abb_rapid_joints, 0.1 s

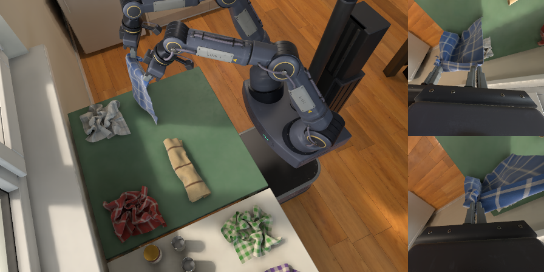R joints -7 27 -16 56 -17 83 21, 562 -359 1051, 18 -10 -98, 50 87 1, 3. L joints -59 54 -37 42 14 68 -2, 561 -190 1097, 45 -32 -83, 58 82 0, 3. Torso joints 404. Base. Camera 651 490 1867, -19 -44 -88, -90 44 -3
T_ROB_R: MoveAbsJ [-6.5,26.8,-15.7,56.4,-16.9,83.5,21.3], vmax, fine, tool0;
T_ROB_R: g_MoveTo 2.9;
T_ROB_L: MoveAbsJ [-58.9,54.0,-37.3,42.2,13.8,67.8,-2.2], vmax, fine, tool0;
T_ROB_L: g_MoveTo 2.7;
Set_torso [403.8];
Set_base [0.0,0.0,0.0];

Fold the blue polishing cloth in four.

T_ROB_R: MoveAbsJ [-6.6,26.8,-15.7,56.4,-17.0,83.4,21.2], vmax, fine, tool0;
T_ROB_R: g_MoveTo 5.1;
T_ROB_L: MoveAbsJ [-58.9,54.0,-37.4,42.2,13.7,67.8,-2.2], vmax, fine, tool0;
T_ROB_L: g_MoveTo 4.6;
